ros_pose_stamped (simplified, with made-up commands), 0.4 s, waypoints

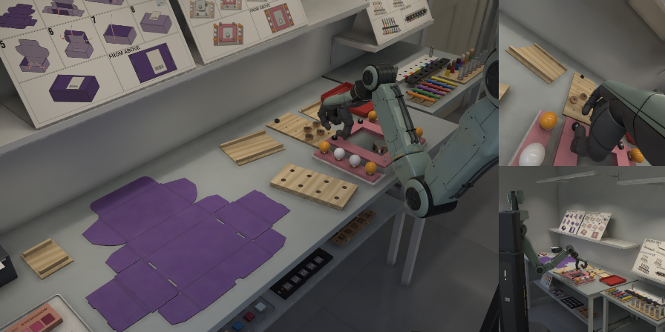R 363 -491 858, 1 -1 -100, 65 -76 2, 14, tips 22 33 128, 24 80 130, 8 52 89, -13 48 79. Base. Camera 459 813 1623, 11 -82 -57, -99 -12 -2
pose: {position: {x: 0.3628, y: -0.4915, z: 0.8581}, orientation: {x: 0.937, y: 0.349, z: 0.004, w: 0.009}}
gripper: {position: 0.0136}
thumb: {thumb_x: 0.0220, thumb_y: 0.0331, thumb_z: 0.1285}
index: {index_x: 0.0236, index_y: 0.0795, index_z: 0.1302}
middle: {middle_x: 0.0079, middle_y: 0.0520, middle_z: 0.0890}
ring: {ring_x: -0.0134, ring_y: 0.0481, ring_z: 0.0794}
base: {forward: 0.0000, left: 0.0000, turn_left: 0.000}

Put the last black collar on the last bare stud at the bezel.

pose: {position: {x: 0.4740, y: -0.5827, z: 0.8673}, orientation: {x: 0.968, y: 0.251, z: 0.004, w: 0.007}}
gripper: {position: 0.0137}
thumb: {thumb_x: 0.0221, thumb_y: 0.0323, thumb_z: 0.1291}
index: {index_x: 0.0236, index_y: 0.0792, index_z: 0.1302}
middle: {middle_x: 0.0080, middle_y: 0.0522, middle_z: 0.0888}
ring: {ring_x: -0.0134, ring_y: 0.0480, ring_z: 0.0790}
